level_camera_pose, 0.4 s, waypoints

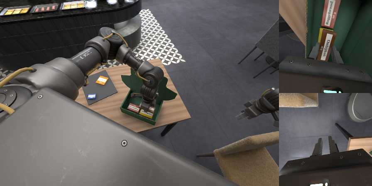R 562 580 208, 0 100 0, -92 0 -39, 20. L 48 651 295, 0 100 2, 40 -2 92, 38. Base. Head 26 58. Camera 749, 0 85 53, 100 0 0
R640645302500600500408500461020 L512663324500600502540498592038 B500500500 E500500

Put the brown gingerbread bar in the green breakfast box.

L513678323501600502539498592034
